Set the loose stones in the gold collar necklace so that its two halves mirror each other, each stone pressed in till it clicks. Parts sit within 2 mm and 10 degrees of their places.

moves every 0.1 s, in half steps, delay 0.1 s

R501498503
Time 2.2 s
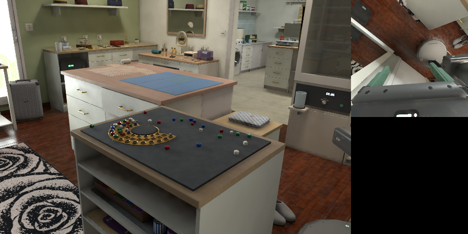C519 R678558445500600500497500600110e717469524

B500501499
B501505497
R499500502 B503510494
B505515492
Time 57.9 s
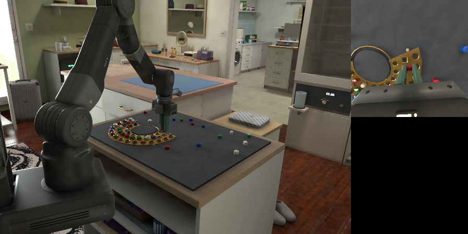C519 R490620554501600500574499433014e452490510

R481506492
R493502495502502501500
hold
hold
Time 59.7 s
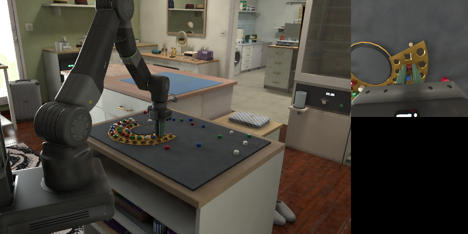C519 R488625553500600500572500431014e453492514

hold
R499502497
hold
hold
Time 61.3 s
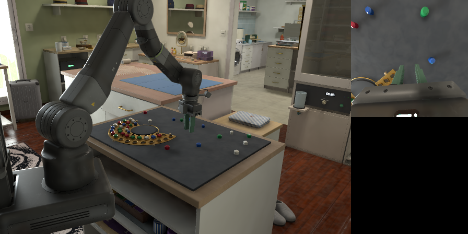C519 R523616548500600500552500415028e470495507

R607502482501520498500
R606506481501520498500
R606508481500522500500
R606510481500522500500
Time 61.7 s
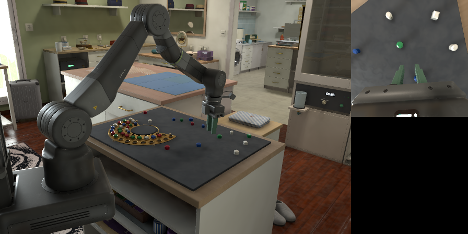C519 R550617544499600500536500407028e487507506

R605512482499520497500
R599514483499520497500
R589516484501520498500
R566516485501518498500
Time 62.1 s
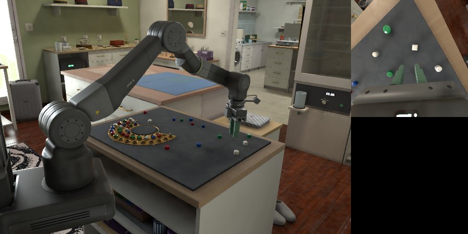C519 R573619540500600500520500402028e500521505

R543512491501514498500
R519506496500508500500
hold
hold
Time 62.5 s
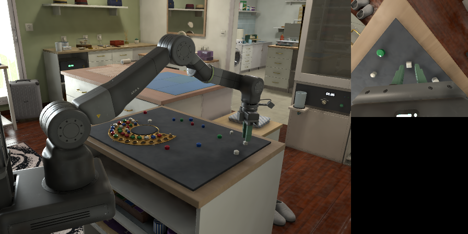C519 R581622539499600500512500401028e504527504

R498500499501500498500
R498500499
hold
R498502499
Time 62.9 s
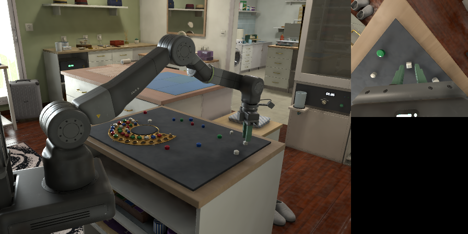C519 R581621539500600500512500401028e504526504

R497514501
R497526501
R497524501
R498514499
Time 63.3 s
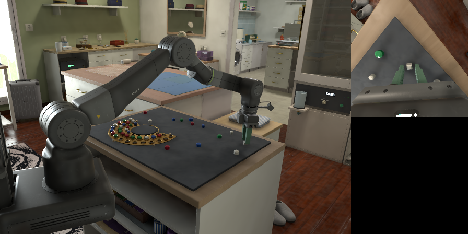C519 R581625539500600500512500401028e504528505

R498506499
hold
R498500499500500500472
hold
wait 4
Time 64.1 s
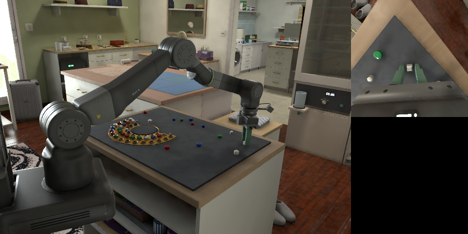C519 R581626539500600500512500401028e504529505

hold
hold
hold
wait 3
R498480499
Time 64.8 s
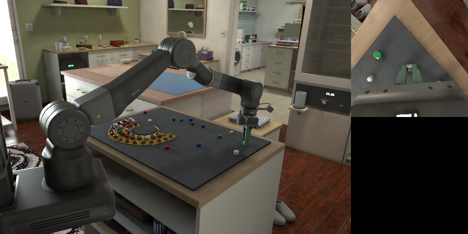C519 R581626539500600500512500401014e504529505

R494460498
R471464504500492500500
R443478512500484500500
R420484517500480500500
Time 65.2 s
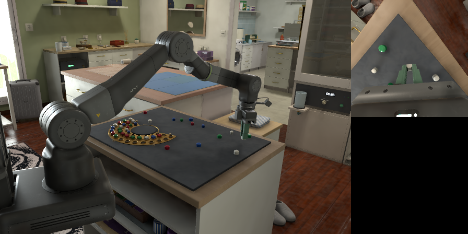C519 R575619541500600500517500402014e500521505

R404484519500480500500
R396488520500480500500
R395490522500480500500
R398494522499478502500
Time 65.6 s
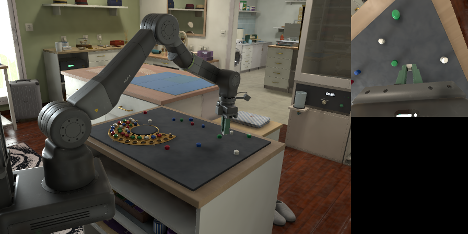C519 R556616545501600500531500405014e490510506

R398496522499478502500
R396498520500480500500
R396500520502480501500
R396504520502478501500
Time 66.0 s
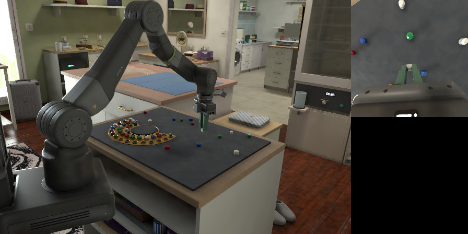C519 R530616550500600500547500412014e474498508

R398506522500478500500
R398508522500478500500
R399510520499480502500
R404514519499480502500
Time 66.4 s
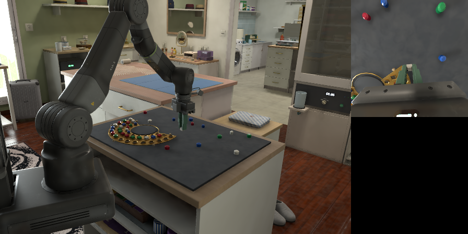C519 R508617555500600499561499421014e461494511

R415514517502480501500
R434514510502482501500
R457512506500486500500
R479506502500492500500
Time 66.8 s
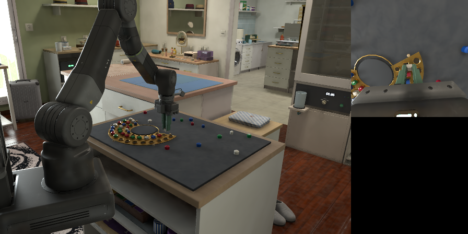C519 R493620559500600500571499430014e454492513

hold
hold
hold
R499510502
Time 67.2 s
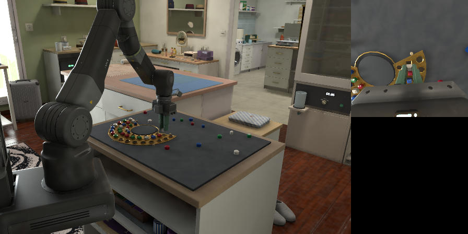C519 R492620559500600500572500431014e454492513

R499520502
R500522500
R498518499
R498514499
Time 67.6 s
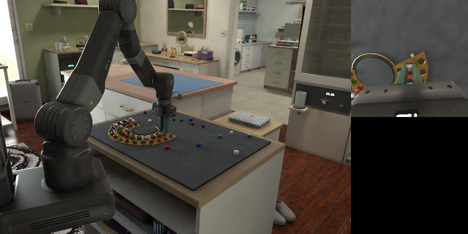C519 R492624559500600500572500431014e454495516

R499514497
R499516497
R499520497
hold
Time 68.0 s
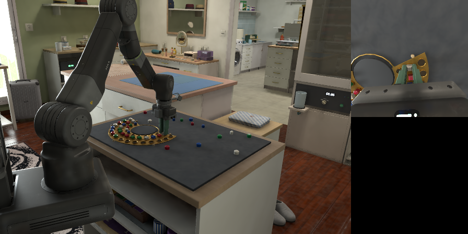C519 R492625559500600500572500431014e455495516

hold
R498510499
R498504499500500500510
R499502497502500501505
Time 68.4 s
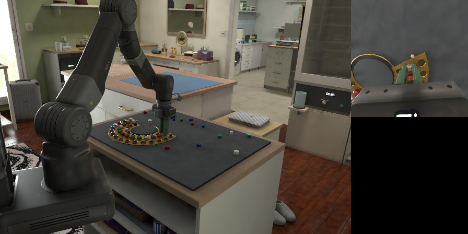C519 R492625559501600499572499431014e455495516

hold
hold
R498500499500500500500
hold
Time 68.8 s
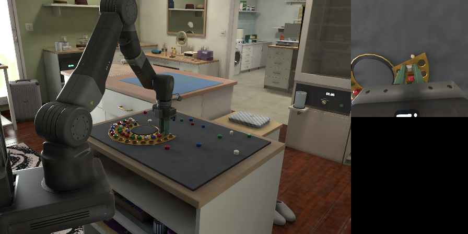C519 R492626559500600500572500431019e455495516

R499498497
R499482497
R499468502500498500500
R504468522500494500500
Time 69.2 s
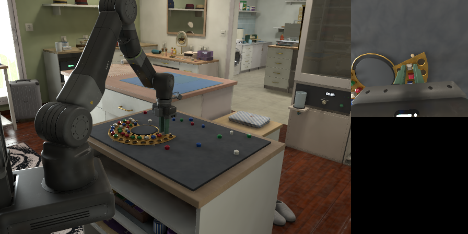C519 R492623560500600500572500431019e454494515

R510474548500488500509
R518482573500484500500
R520484587500484500500
R520490594500484500500
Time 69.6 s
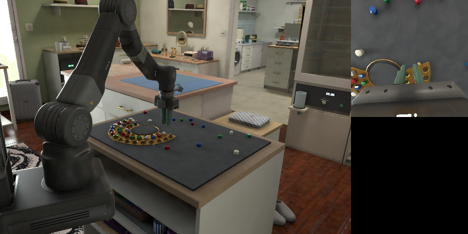C519 R496617575500600500579500439026e454498519

R520496594500482500500
R521506592501482498500
R521512592503484499500
R517516587502484501500
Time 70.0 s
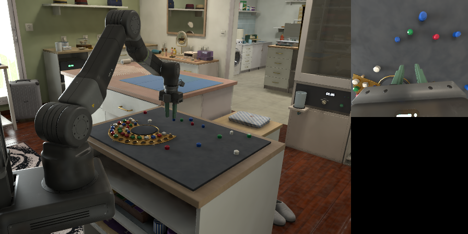C519 R501617596500600499587500450028e457511530

R517520577500484500500
R512518557501486498500
R508516535503488499500
R504508515
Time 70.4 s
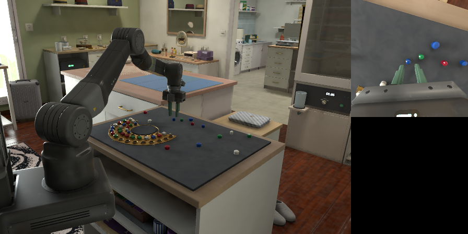C519 R503621609500600499591500459028e458523538

hold
hold
hold
R498514499
R497526501
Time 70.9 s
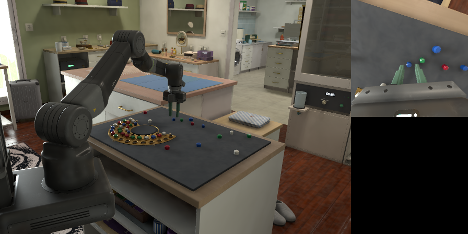C519 R504622610500600500592500460028e459526539

R498524499500498500500
R499512497
hold
hold
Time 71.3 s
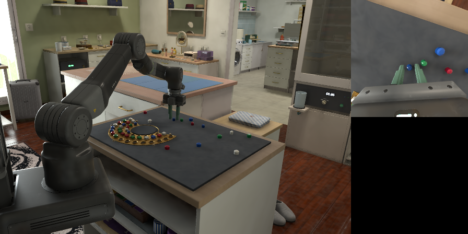C519 R503626611500600500592500461028e459528540

R497500498500500500472
hold
hold
R499500497
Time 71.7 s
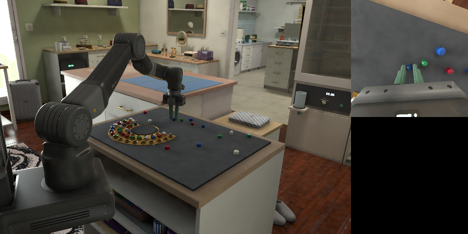C519 R503626611500600500592500461014e459528540

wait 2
R499480497
R497460493
R481460475500494500500
R460474453500488500500
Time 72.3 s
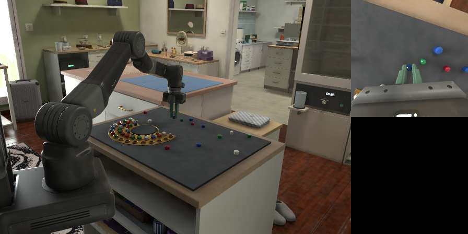C519 R503621610500600500592500462014e458522537

R442480433500484500500
R431482421500482500500
R427486416500482500500
R428490414500484500500
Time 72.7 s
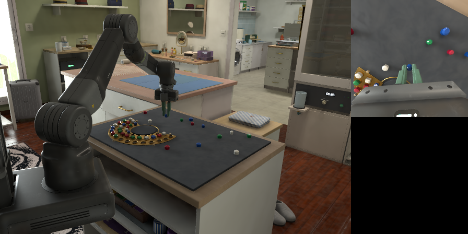C519 R492617597500600500596500472014e452509530

R428496414500484500500
R428502414499482502500
R427506416499482502500
R427510416498484499500
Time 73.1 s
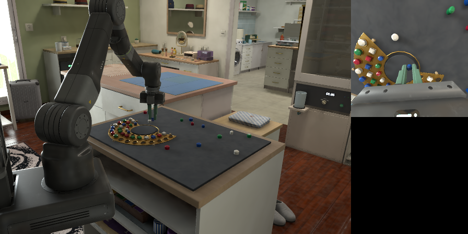C519 R474616576500600500599500487014e441492517

R432514419498484499500
R441518427499484502500
R457516446499484502500
R471514465500488500500
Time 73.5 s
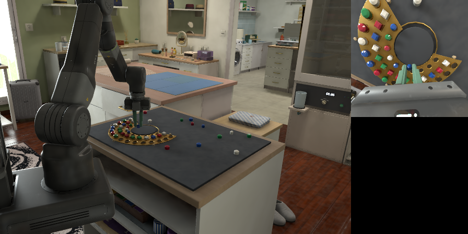C519 R460619560500600500600500499014e435486511

R485508483500494500500
R495504494
hold
hold
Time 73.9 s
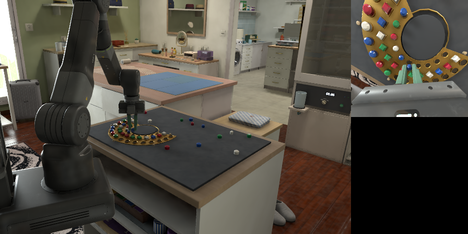C519 R457620557500600500600500503014e434486511

hold
hold
hold
R502502497
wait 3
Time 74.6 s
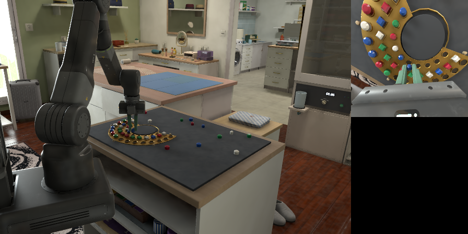C519 R458620556500600500600500503014e434486511

R499500502
R497502505
R496510502
R498518499
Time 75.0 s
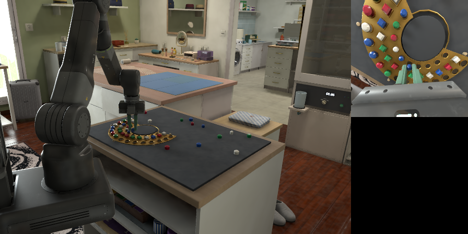C519 R457621557500600500600500503014e434487512

R501520498
R501518498
R499516497
R499514497
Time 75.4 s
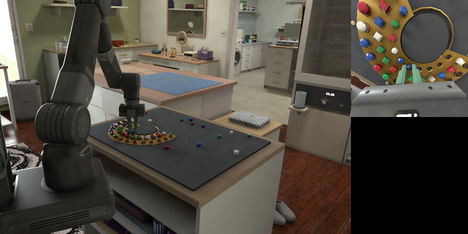C519 R457625557500600500600500503014e434489514

R499514497
R501518498
hold
R498516499
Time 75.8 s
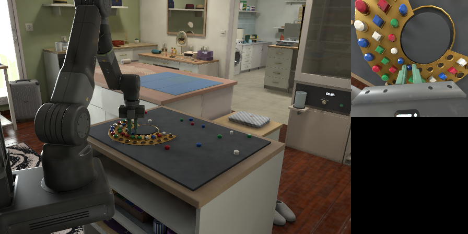C519 R457625557500600500600500503014e434489515

hold
hold
R498508499
R498502499500500500510
R498502499502500501505
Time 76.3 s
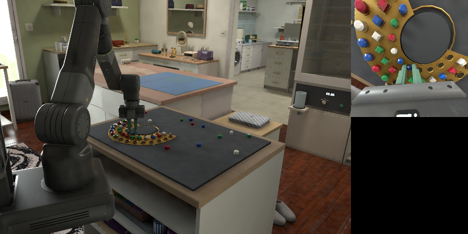C519 R457625557501600500600499503014e434489515

hold
hold
R501498498
R502480497
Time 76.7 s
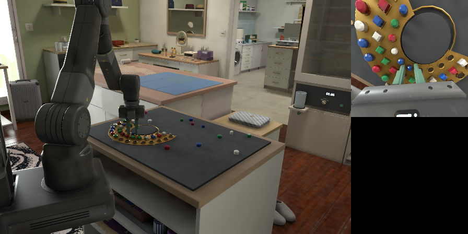C519 R457626557500600500600500503019e434489515

R504466498
R527470499500504500500
R557482503500508500509
R583490506500510500500
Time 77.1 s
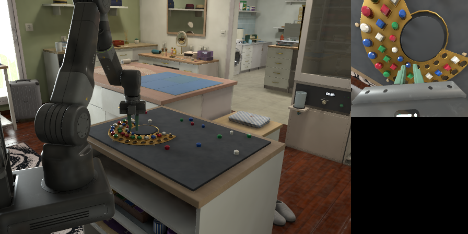C519 R461619558500600500600500501019e437487511

R599490508500510500500
R605490507500510500500
R605492507500510500500
R605496507498510499500
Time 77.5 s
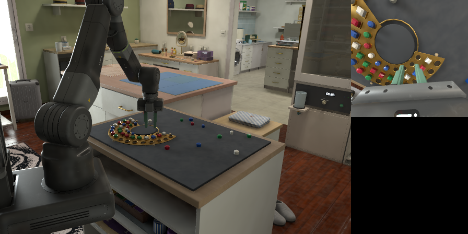C519 R483617560499600500600501494028e449490511

R605496507499512497500
R605498507501512498500
R604498508501510498500
R604500508500510500500
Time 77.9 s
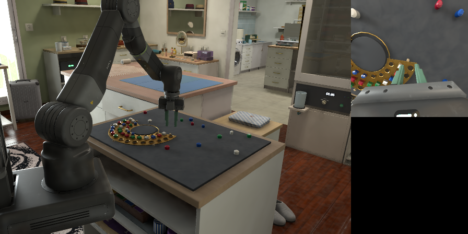C519 R504616562500600500599500486028e459494513

R603502506500510500500
R603504506501512498500
R603504506501512498500
R604506508501510498500
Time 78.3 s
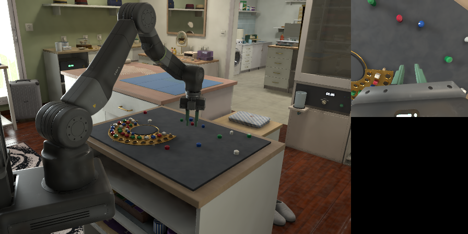C519 R530616564500600500597500477028e475506515

R604510508500510500500
R603512506500512500500
R603512506501512498500
R596512506501510498500
